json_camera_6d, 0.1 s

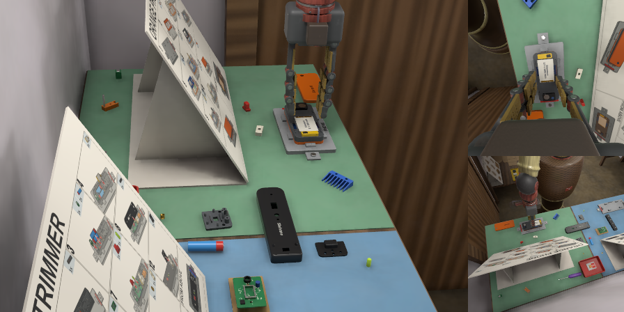R 130 -95 1196, -2 85 53, -100 1 -5, 41. Base. Camera 1418, 2 -85 -53
{"arm": {"position": [0.130, -0.095, 1.196], "rotation": [0.052, 0.531, -0.846, -0.999, 0.013, -0.053], "gripper": 0.041}, "base": [0.000, 0.000, 0.000]}

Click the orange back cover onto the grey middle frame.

{"arm": {"position": [0.136, -0.120, 1.220], "rotation": [-0.226, 0.513, -0.828, -0.974, -0.133, 0.183], "gripper": 0.081}, "base": [0.000, 0.000, 0.000]}
